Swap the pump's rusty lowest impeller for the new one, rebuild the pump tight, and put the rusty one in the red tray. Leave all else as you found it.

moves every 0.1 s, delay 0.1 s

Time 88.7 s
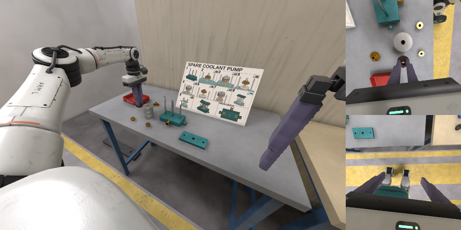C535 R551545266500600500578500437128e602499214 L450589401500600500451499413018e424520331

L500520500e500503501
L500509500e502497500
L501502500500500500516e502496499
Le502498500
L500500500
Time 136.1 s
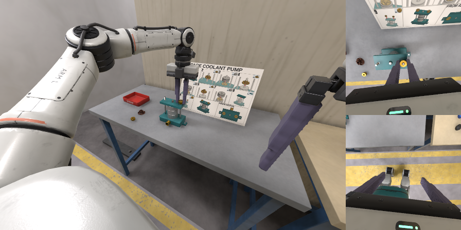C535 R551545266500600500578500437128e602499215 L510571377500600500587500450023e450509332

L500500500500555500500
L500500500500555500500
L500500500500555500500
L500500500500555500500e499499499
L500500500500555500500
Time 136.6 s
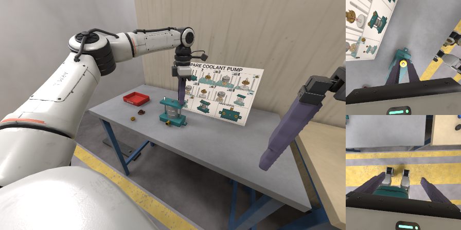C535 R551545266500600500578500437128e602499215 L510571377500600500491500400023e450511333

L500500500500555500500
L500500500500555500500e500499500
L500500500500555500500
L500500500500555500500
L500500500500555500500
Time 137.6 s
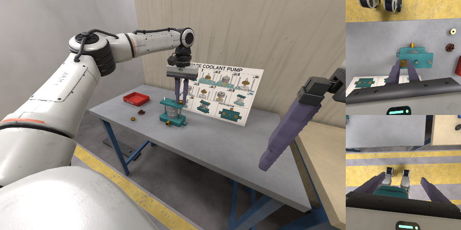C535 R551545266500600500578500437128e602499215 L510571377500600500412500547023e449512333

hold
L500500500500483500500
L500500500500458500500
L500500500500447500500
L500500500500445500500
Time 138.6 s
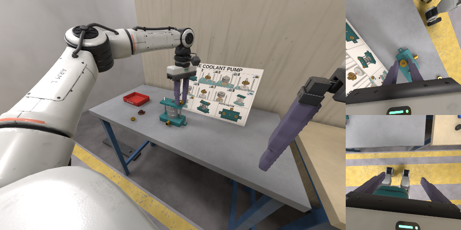C535 R551545266500600500578500437128e602499215 L510571377500600500427500432034e450509332

L500500500500446500500
L500500500500446500500
L500500500500445500500
L500500500500445500500
L500500499499445500500
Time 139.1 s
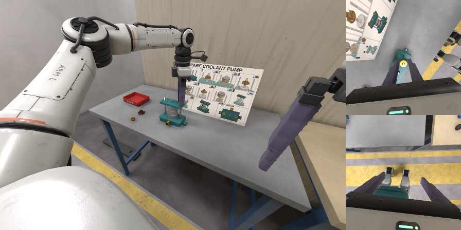C535 R551545266500600500578500437128e602499215 L510571377500600500522500402034e451506330

L500499500500445500500
L500500500500446500500
L500500500500446500500e500501500
L500500500500445500500
L500500500500445500500e499502501
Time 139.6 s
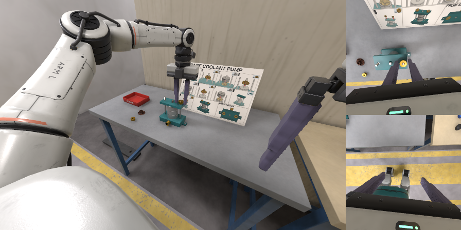C535 R551545266500600500578500437128e602499215 L510571377500600500595500468034e452503329

L500500500500445500500
L500500500500445499500
L500500500500445499500e499501501
L500500500500446500500
L499501501500449500480e500502501
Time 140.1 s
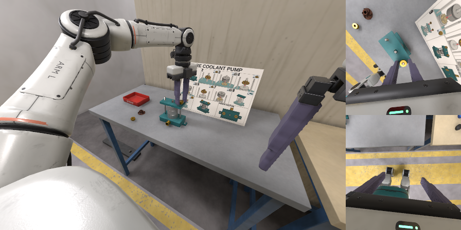C535 R551545266500600500578500437128e602499215 L510571377500600500568500573034e452503329

L501499500500465500500
L500500500500483500500
L500500500
hold
hold
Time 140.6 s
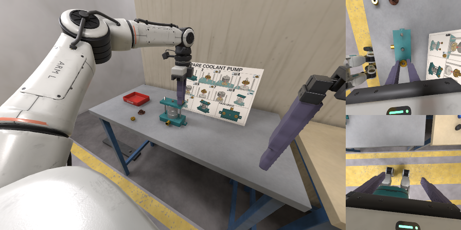C535 R551545266500600500578500437128e602499215 L510571377500600500540500592025e452503329

hold
hold
L500500500500523500500
L500500500500546500500
L500500500500554500500
L500500500500554500500
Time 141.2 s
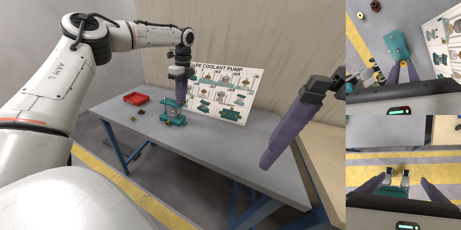C535 R551545266500600500578500437128e602499215 L510571377500600500575500566025e452504329

L500500500500555500500
L500500500500555500500
L500500500500555500500
L500500500500555500500
L500500500500554500500
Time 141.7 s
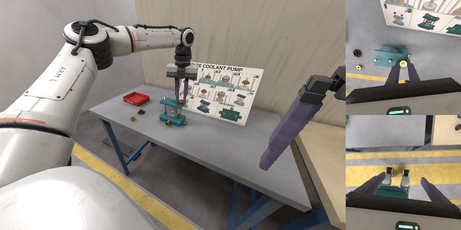C535 R551545266500600500578500437128e602499215 L510571377500600500591500459025e450508331

L500500500500554500500
L500500500500555500500
L500500500500555500500
L500500500500555500500
L500500500500555500500e499508504
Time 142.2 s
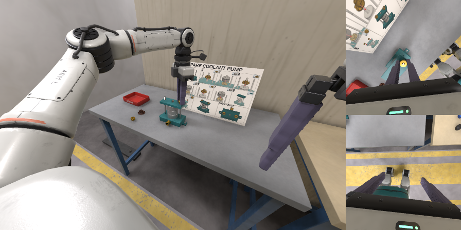C535 R551545266500600500578500437128e602499215 L510571377500600500522500402025e450510332

L500500500500555500500
L500500500500554500500e500499500
L500500500500554500500
L500500500500555500500
L500500500500555500500
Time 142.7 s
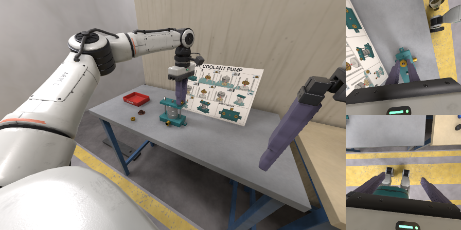C535 R551545266500600500578500437128e602499215 L510571377500600500427500431025e449512333

L500500500500555500500e501497499
L500500500500555500500
L500500500500555500500
L500500500500555500500
L500500500500551500515
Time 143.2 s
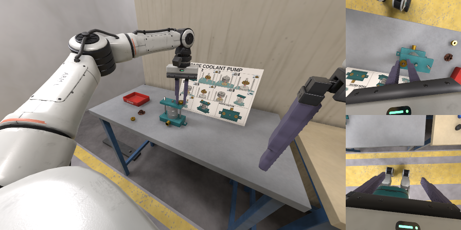C535 R551545266500600500578500437128e602499215 L510571377500600500404500528025e449512333

L500500500500534500510
hold
L500500500500483500500
L500500500500458500500
L500500500500447500500
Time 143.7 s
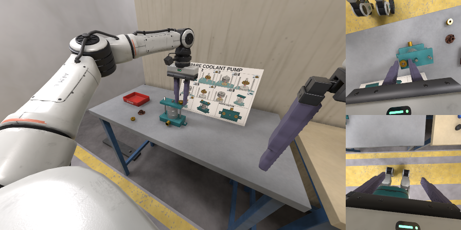C535 R551545266500600500578500437128e602499215 L510571377500600500407500538035e449512333

L500499500500445500500
L500500500500445500500
L500500500500445500500
L501500500500445500500
L500500500500445500500
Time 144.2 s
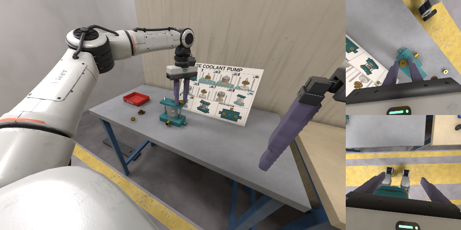C535 R551545266500600500578500437128e602499215 L510571377500600500415500448035e450510332

L500500500500445500500
L500499500500446500500e501498499
L500500500500446500500
L499501500500445500500
L500500500500445500500
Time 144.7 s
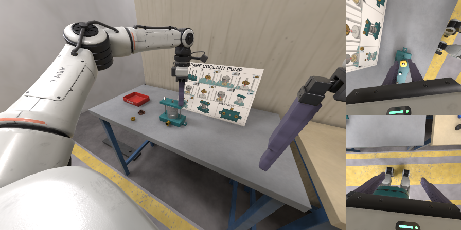C535 R551545266500600500578500437128e602499215 L510571377500600500501500400035e450508331

L500499500499445500500
L500500500499445500500
L500500500500445500500
L500500500500446500500
L500500500500446500500e500499499
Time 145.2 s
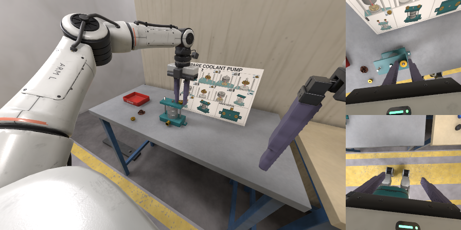C535 R551545266500600500578500437128e602499215 L510571377500600500591500459035e452504329

L500500500500445500500
L500500500500445500500e500499499
L500500499500445500500e499501501
L500500500500445500500
L500500500500446500500e499502501
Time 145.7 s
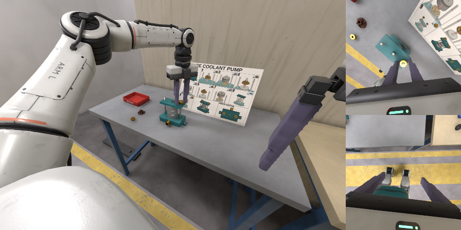C535 R551545266500600500578500437128e602499215 L510571377500600500581500558035e452503329

L500500500500449500480
L499501500500465500500
L501499500500484499500
L501499500500495499500
hold
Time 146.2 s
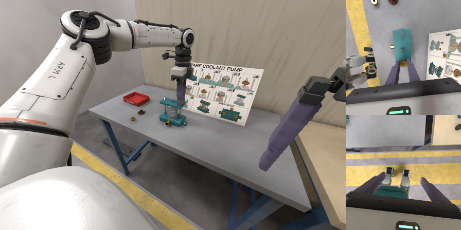C535 R551545266500600500578500437128e602499215 L510571377500600500540500592025e452503329

hold
L500500500500500500500
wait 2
L500500500500523500500
L500500500500546500500
L500500500500554500500
L500500500500554500500
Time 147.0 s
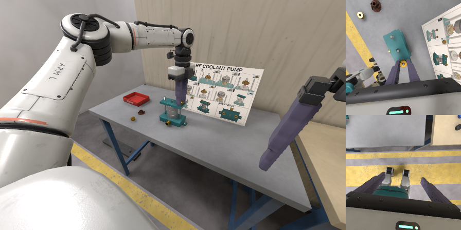C535 R551545266500600500578500437128e602499214 L510571377500600500575500566025e452504330

L500500500500555500500
L500500500500555500500
L500500500500555500500
L500500500500555500500
L500500500500555500500
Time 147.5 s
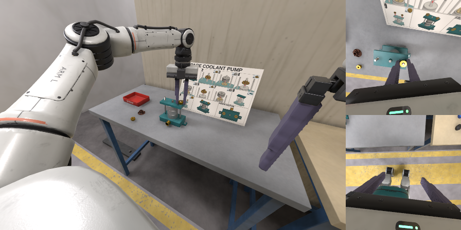C535 R551545266500600500578500437128e602499215 L510571377500600500595500469025e451507331

L500500500500555500500
L500500500500554500500
L500500500500554500500
L500500500500555500500e498508503
L500500500500555500500
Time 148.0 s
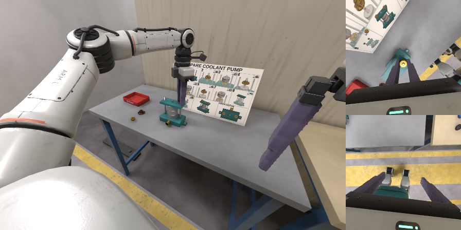C535 R551545266500600500578500437128e602499215 L510571377500600500512500401025e450511333

L500500500500555500500
L500500500500555500500e500498500
L500500500500555500500
L500500500500555500500
L500500500500555500500
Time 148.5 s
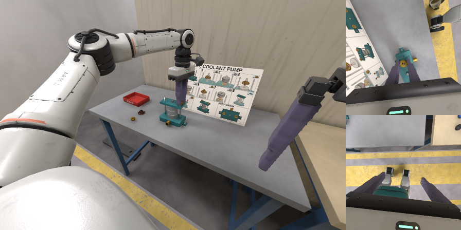C535 R551545266500600500578500437128e602499215 L510572377500600500427500432025e449512333

L500500500500555500500e501498499
L500500500500555500500
L500500500500554500500
L500500500500554500500
L500500500500552500515
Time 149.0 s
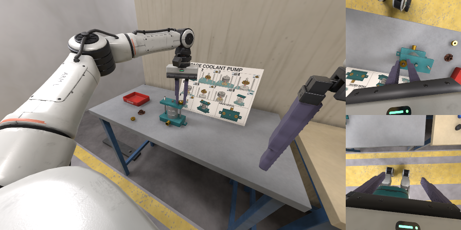C535 R551545266500600500578500437128e602499215 L510571377500600500404500527025e449512333

L500500500500535500509
hold
L500500500500483500500
L500500500500458500500
L500500500500447500500
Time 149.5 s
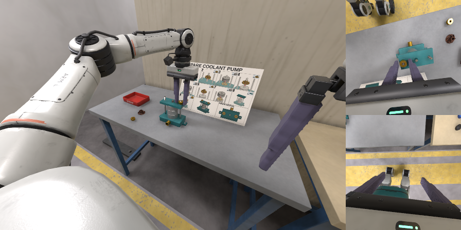C535 R551545266500600500578500437128e602499215 L510571377500600500412500547034e449513334

L500499500500446500500
L500499500500446500500
L500500500500445500500
L500500500500445500500
L500500500500446500500
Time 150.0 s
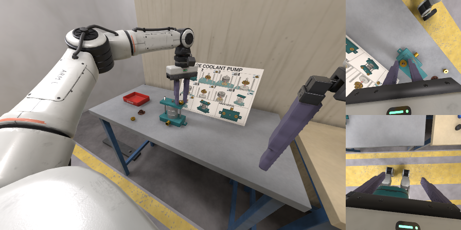C535 R551545266500600500578500437128e602499215 L510571377500600500414500449034e449510332

L501500500500446500500
L500500500500446500500e502497499
L500500500499446500500
L499500500499446500500
L500500500500446500500
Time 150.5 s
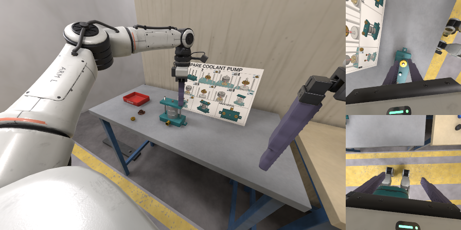C535 R551545266500600500578500437128e602499215 L510571377500600500499500400034e450507331

L500500500500446500500
L500500500500446500500
L500500500500445500500
L500500500500445500500
L500500500500446500500e501499499
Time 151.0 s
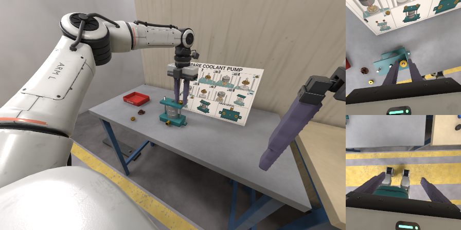C535 R551545266500600500578500437128e602499215 L510571377500600500585500448034e452504329

L500500500500446500500
L500500500500446500500e501499500
L500499500500446500500e499502502
L500500500500446500500
L500501500500446499500e499501501
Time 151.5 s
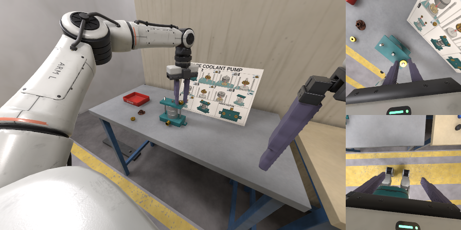C535 R551545266500600500578500437128e602499215 L510571377500600500589500546034e452504329

L500500500500449499480
L499500500500465500500e499501501
L500499500500484500500
L501500500500495500500
hold
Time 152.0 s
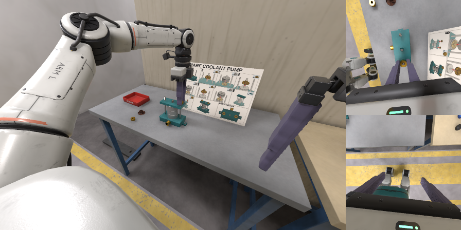C535 R551545266500600500578500437128e602499215 L510571377500600500544500590023e452504329

hold
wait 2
L500500500500523500500
L500500500500546500500
L500500500500554500500
L500500500500554500500
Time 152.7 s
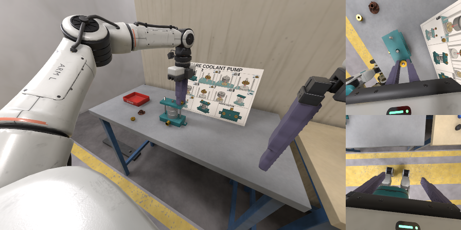C535 R551545266500600500578500437128e602499215 L510571377500600500578500563023e451505330

L500500500500554500500
L500500500500554500500
L500500500500554500500
L500500500500554500500
L500500500500554500500
